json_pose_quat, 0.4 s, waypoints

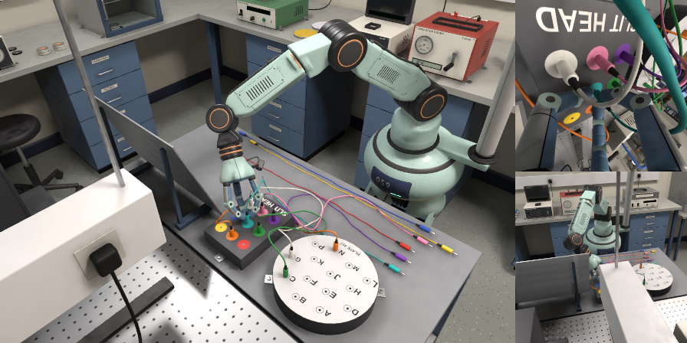R 599 -122 72, 27 56 -78, 36 69 62, 13, tips 0 -23 146, 11 1 143, -11 1 143. Base. Camera 1043 399 766, -53 -57 -63, -70 71 -4
{"arm": {"position": [0.599, -0.122, 0.072], "rotation": [0.070, 0.220, 0.918, 0.323], "gripper": 0.013, "thumb": [0.000, -0.023, 0.146], "index": [0.011, 0.001, 0.143], "middle": [-0.011, 0.001, 0.143]}, "base": [0.000, 0.000, 0.000]}

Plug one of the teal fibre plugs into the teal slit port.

{"arm": {"position": [0.599, -0.122, 0.070], "rotation": [0.069, 0.220, 0.918, 0.323], "gripper": 0.020, "index": [0.018, 0.005, 0.142], "middle": [-0.018, 0.005, 0.142]}}
